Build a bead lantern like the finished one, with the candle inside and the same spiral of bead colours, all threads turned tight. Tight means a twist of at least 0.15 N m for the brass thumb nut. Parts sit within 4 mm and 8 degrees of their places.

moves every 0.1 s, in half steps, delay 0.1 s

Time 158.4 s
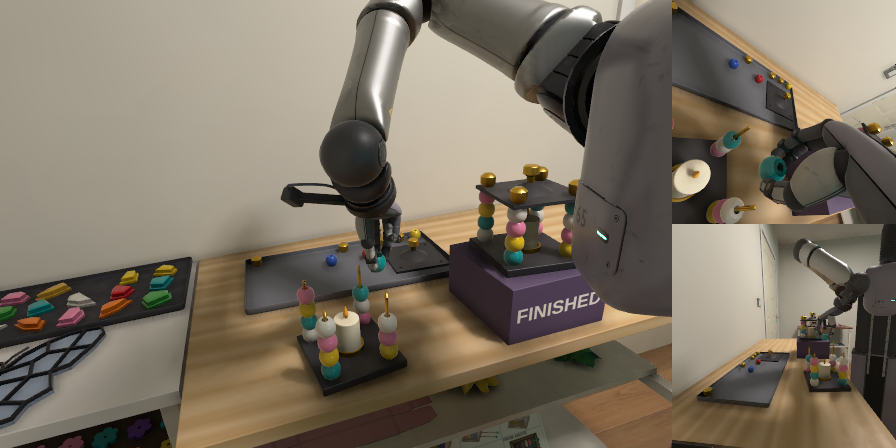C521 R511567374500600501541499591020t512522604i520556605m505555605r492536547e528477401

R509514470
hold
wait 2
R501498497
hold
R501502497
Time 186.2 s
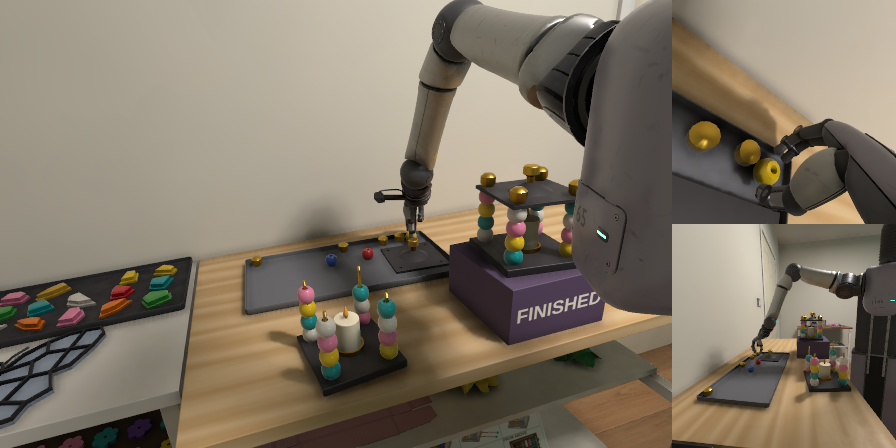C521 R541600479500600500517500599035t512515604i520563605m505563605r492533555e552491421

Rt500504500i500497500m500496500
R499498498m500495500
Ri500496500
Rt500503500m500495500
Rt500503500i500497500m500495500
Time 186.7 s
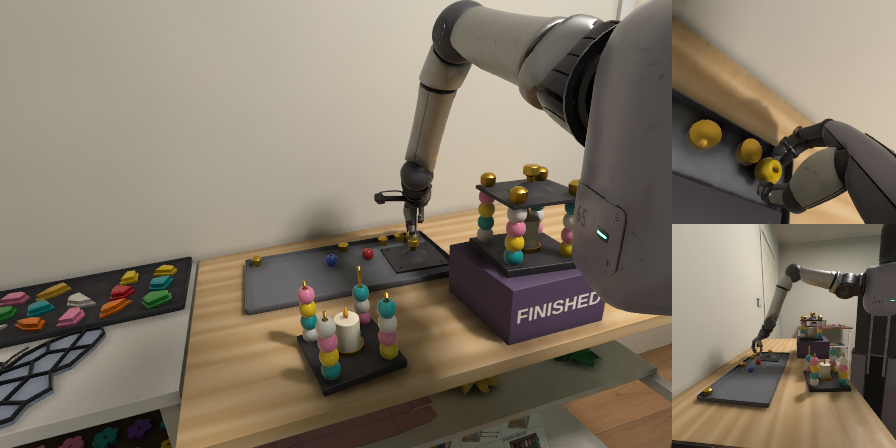C521 R541600479500600500517500599027t512519604i520559605m505559605r492533555e552491421

hold
Rt500503500i500497500m500498500
Rt500503501i500497501
Rt500499500i500502501
Rt500503499i500501500m500497499
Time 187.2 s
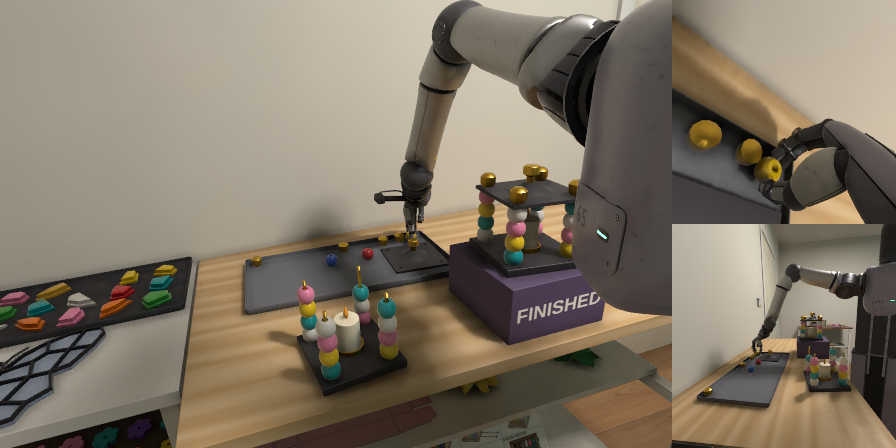C521 R541600479500600500517500599022t512521605i520556605m505555605r492533555e552491421

Rt501506498i500499499r500500498
R499496498m500497499
R499494498t500504500i500498500r500500497
Rt500504499i500498499m500496499
Ri500497499r500500498
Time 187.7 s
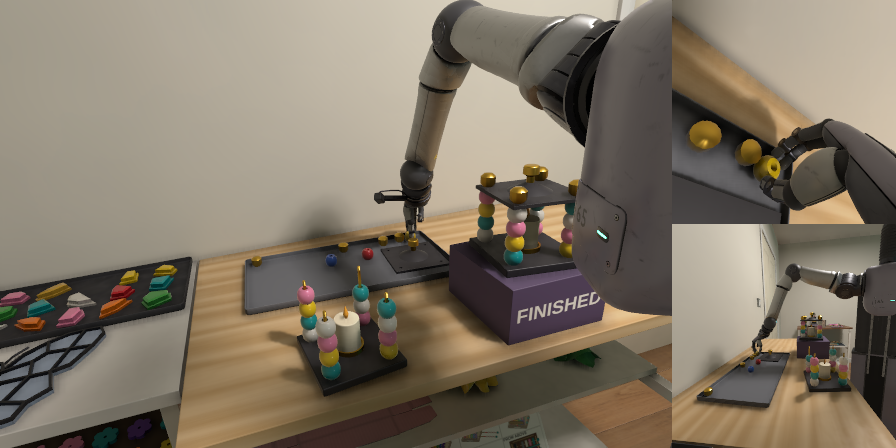C521 R541600479500600500517500599018t513524604i520556605m505553605r492534553e552491421

R499500498t500504499m500496499r500500498
R499502496t500503499i500499500m500497499
Rt500501500i500500501m500499500r500500501
Rt500499500i500502500m500501500
R501502497t500497500i500503500m500503500
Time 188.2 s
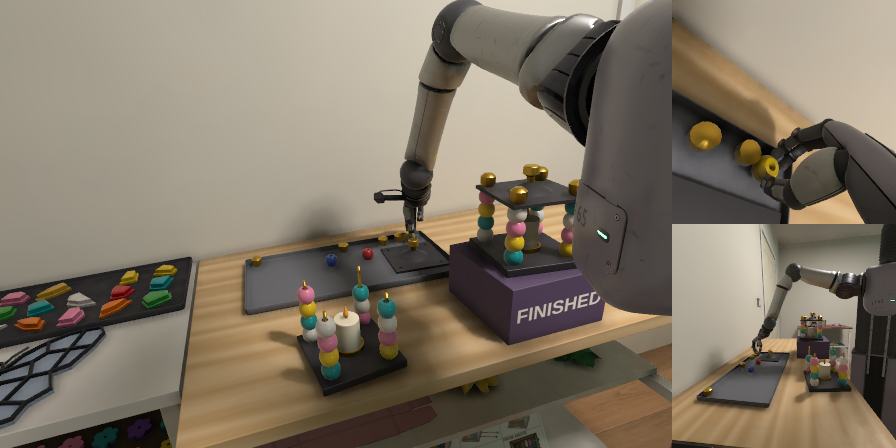C521 R540600478500600500517500599017t513524603i520555605m506552605r492533551e552491421

Rt500496500i500504500m500504500
Rt500495500i500505500m500505500
Rt500494500i500506500m500508500r500500501
Rt500496500i500503500r500500502
Rt500497501r500500503
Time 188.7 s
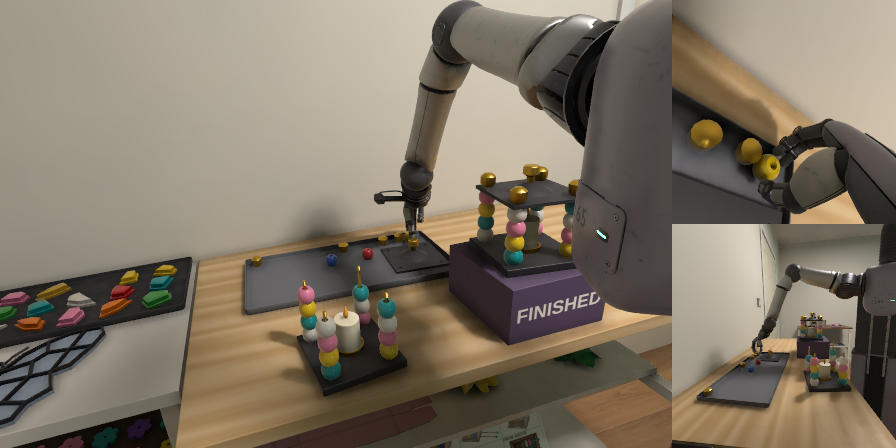C521 R541600478500600500517500599030t513518604i520562605m506560605r492534553e552491421

hold
Rt500499501i500500501
Rm500501500
R499498498
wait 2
R499476498
R499454498
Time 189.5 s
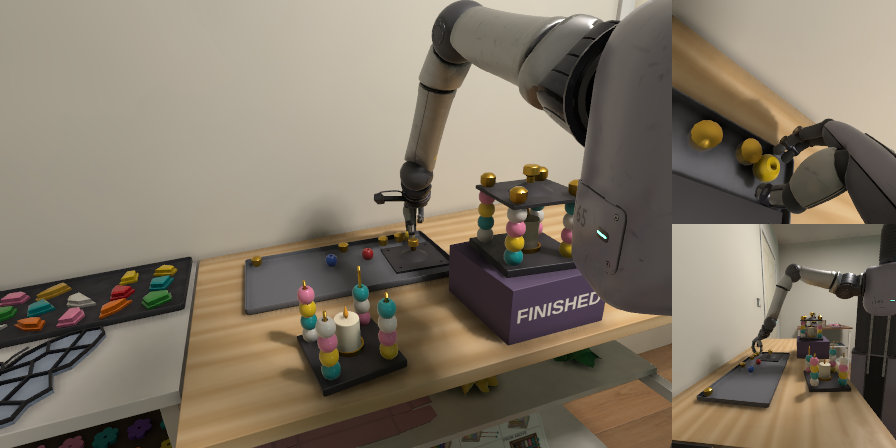C521 R541600478500600500517500599035t513516605i520563606m506563605r492534555e552491421

R496438499
R492440501e477458476
R492458501500502500500
R496476501
hold
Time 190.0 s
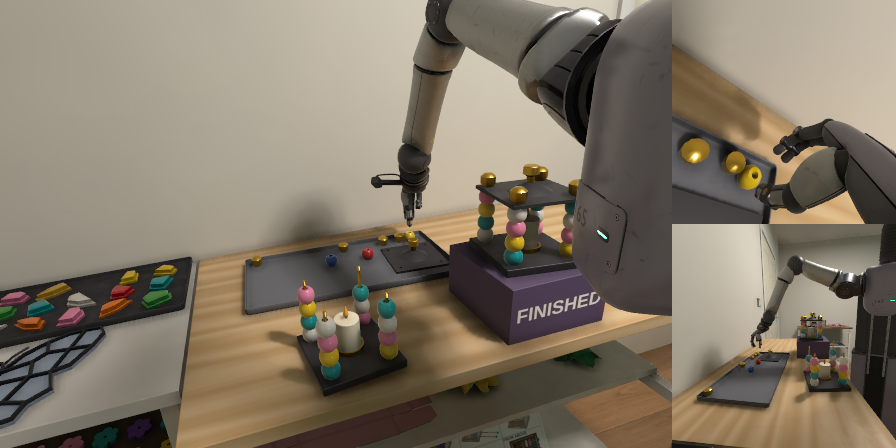C521 R539590479500600500517500598035t513516605i520563606m506563605r492534555e548483417

hold
R499498498
hold
hold
R503498495501508504500
R506500492503516509500
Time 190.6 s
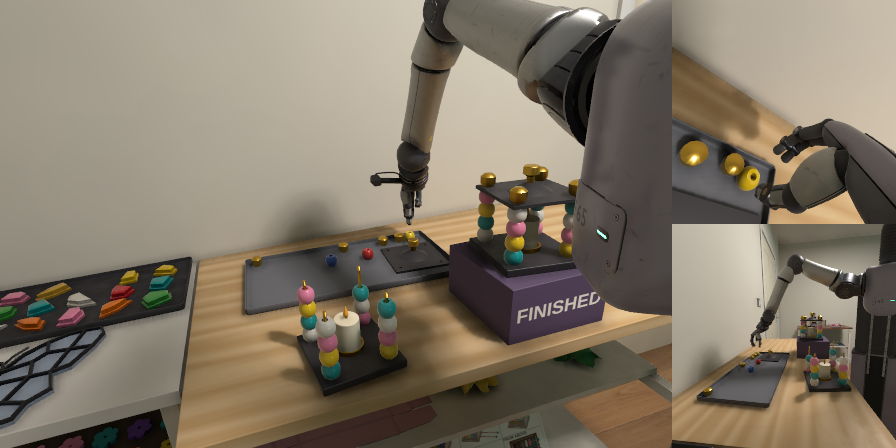C521 R539590479500600500518500598035t513516605i520563606m506563605r492534555e547483417

R510500491505526515500
R510502491506534519500
R510502491507540521500
R508502491509542522500
R507502489511542522500
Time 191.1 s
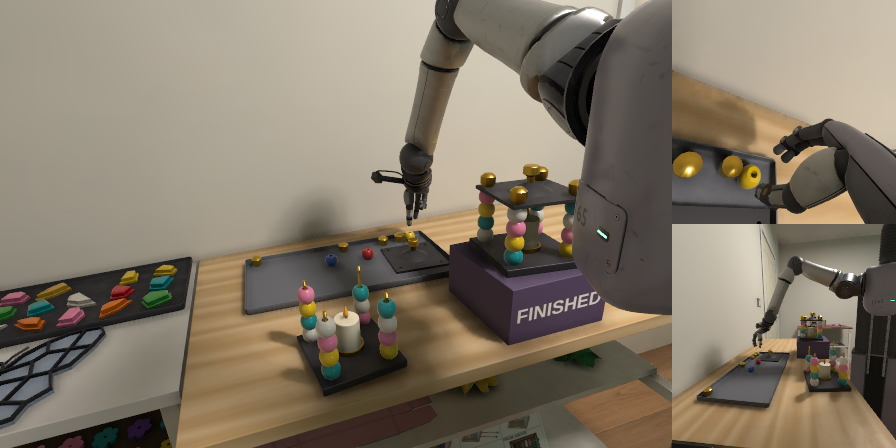C521 R541590478488599506541500591035t513516605i520563606m506563605r492534555e553483418

R506502492513542521500
R505504490513542521500
R506506492515540518500
R504508492514536516500
R502508493511528513500e518518511
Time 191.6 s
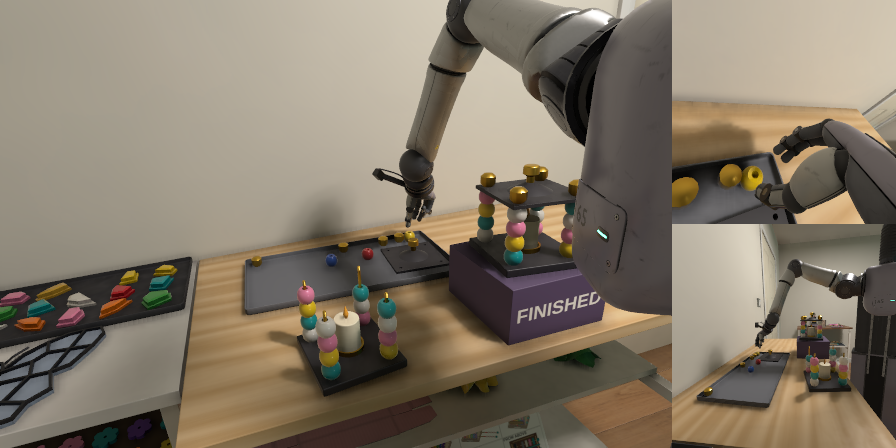C521 R542591477478595520565499576035t513516605i520563606m506563605r492534555e558485420

hold
hold
R501500497
hold
hold
R495512504
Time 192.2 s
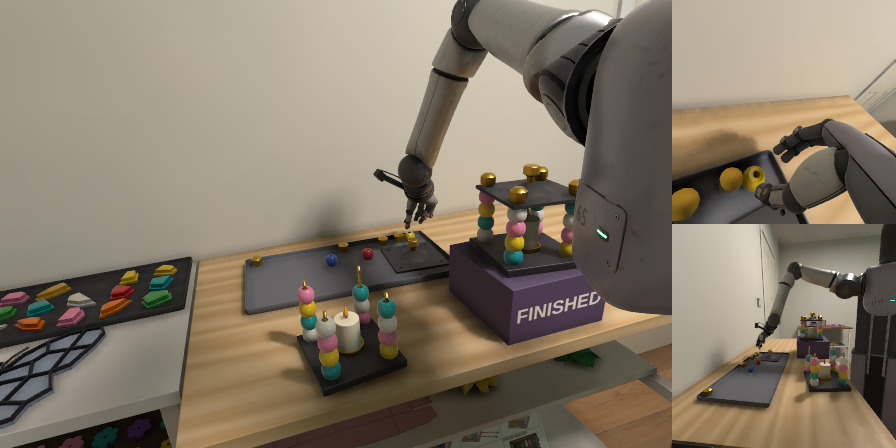C521 R542592476476594524570500571035t513516605i520563606m506563605r492534555e559486421

R490526509500502500500
R489540510
R490542508
R495538504
R498530501t500505500i500494500m500496501
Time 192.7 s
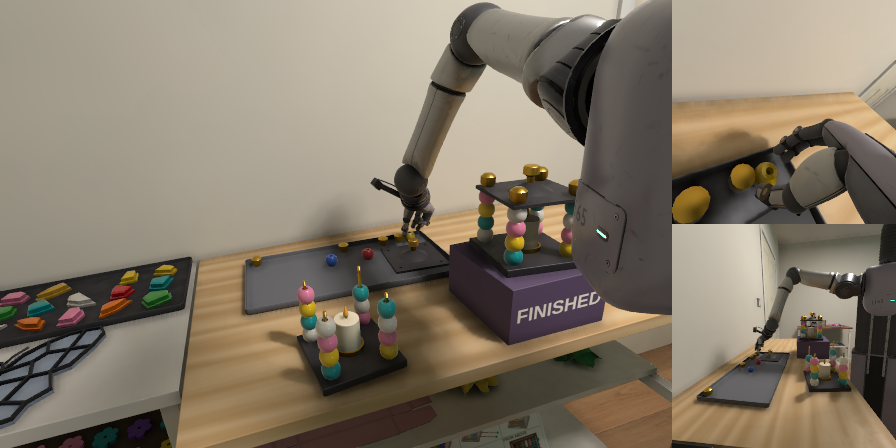C521 R540599478476594524571500570035t513516605i520563606m506563605r492534555e560494424

R500520500t500506500
Rt500506500i500494500m500495500
Rt500505500i500495500m500494500
R499494498t500502499i500497499m500498499
R499472496t501507498i499495498m500497498r500500499
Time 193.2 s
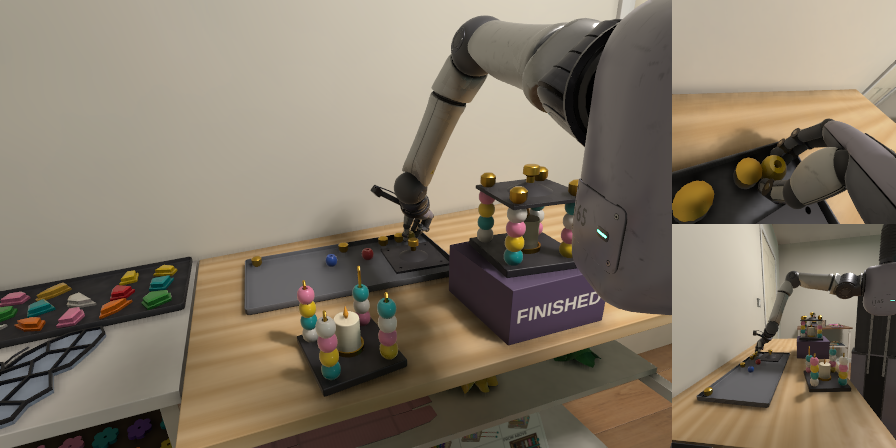C521 R540602478476594524571500570023t512521605i520557606m506557606r492534555e561497425

R497446492t501513497i499493498m499496498r500500497
R491416480t502514496i499493498m499495498
R486396463t502514496i499492498
R477394438500498500500i499491498m500495499r500500498
R469402418r500500498e469398439
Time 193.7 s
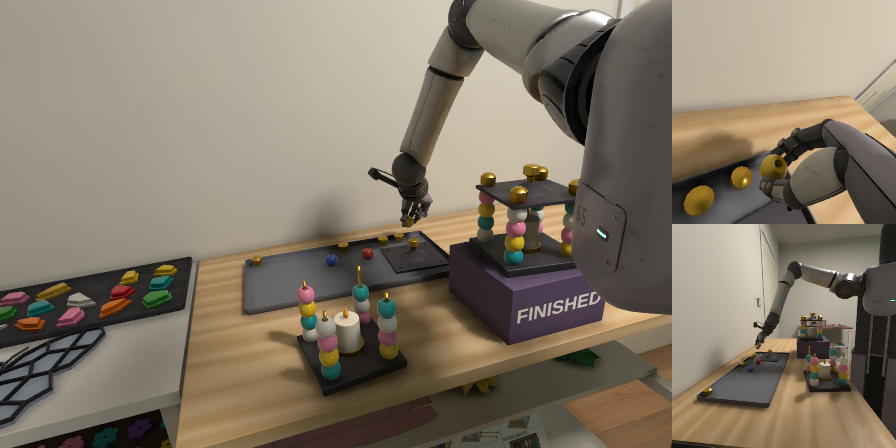C521 R537586474476594524571500571020t513523604i520557605m505556604r492534552e557481419

R464416403500498500500r500500498e466410435
R458430392500498500500e471422438
R455442384500496500500t501513497i498490497m500495498r500500498
R454452380
R453460378499496498500
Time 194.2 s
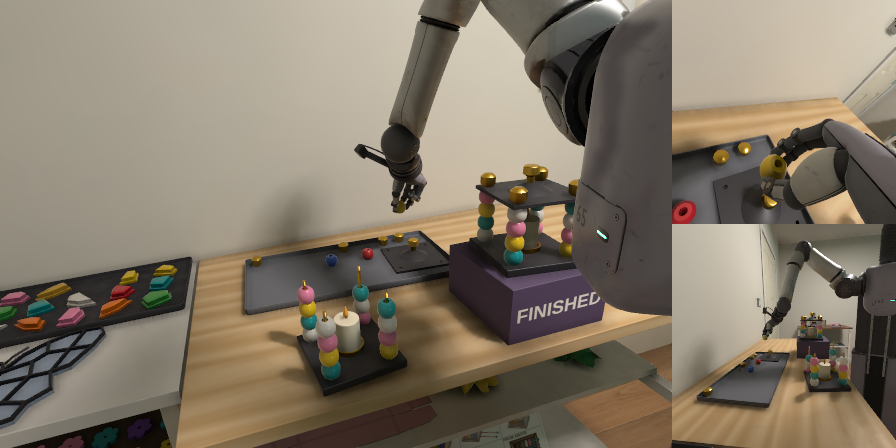C521 R529572452475594524569500572020t512523604i520556605m505555605r492534549e552465407

R450468375499494498500r500501498
R450474373
R450478373500494500500
R450482373
R450486373500496500500t502514496i499491498r499501500
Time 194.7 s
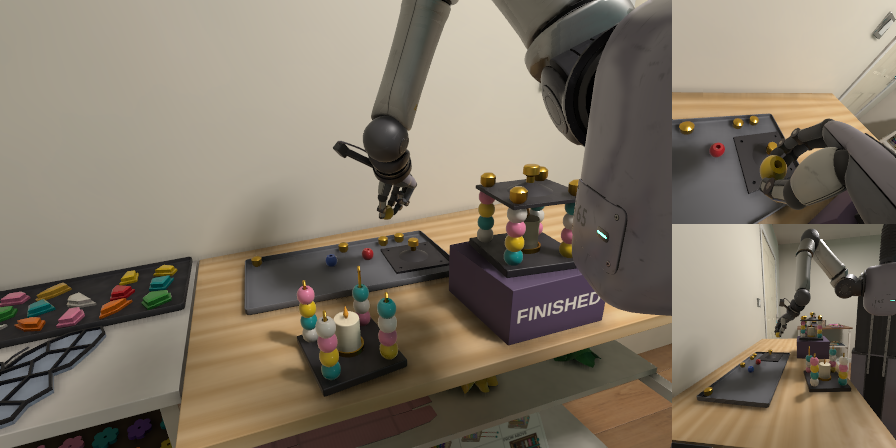C521 R520567430475594523567500574020t512522604i520556605m505555604r492535547e547460399

R450492373500496500500
R449496371
R449504371498496501500
R451510377
R459518396
